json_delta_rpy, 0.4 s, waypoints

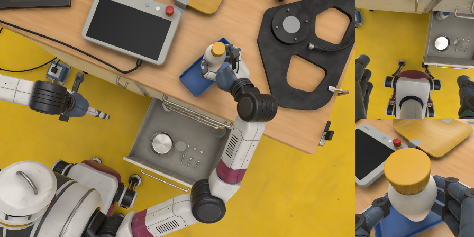R 862 -331 1066, 55 56 -62, 72 -70 0, 56, tips 0 -38 144, 23 33 146, 0 35 147, -23 31 146. L 560 16 974, 0 0 -100, 0 -100 0, 126, tips 0 76 145, 23 -74 147, 0 -74 147, -23 -74 147. Camera 603 -303 1775, 6 1 -100, 38 -92 1

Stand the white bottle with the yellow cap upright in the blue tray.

{"right": {"position": {"x": -0.8, "y": 0.3, "z": -9.3}, "grip": 0.33, "thumb": {"thumb_x": 0.0, "thumb_y": 35.8, "thumb_z": -10.9}, "index": {"index_x": 0.0, "index_y": -21.7, "index_z": -5.1}, "middle": {"middle_x": 0.0, "middle_y": -20.6, "middle_z": -4.2}, "ring": {"ring_x": 0.0, "ring_y": -19.6, "ring_z": -5.0}}, "left": {"position": {"x": -0.3, "y": 0.1, "z": 0.1}, "rotation": {"roll": -0.1, "pitch": 0.0, "yaw": -0.1}}}
